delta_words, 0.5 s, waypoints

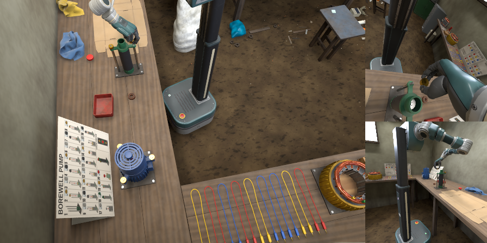R -234 966 919, 1 100 0, 97 -1 -26, 16, tips 15 31 124, 24 61 125, 5 63 125, -10 43 56, -22 42 51. Base. Camera 2036, 2 90 43, 100 -3 0

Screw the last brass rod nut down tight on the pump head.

R down 13 away 17 close 15t503522492i498487495m500489495r500499500l500500500 B500500500
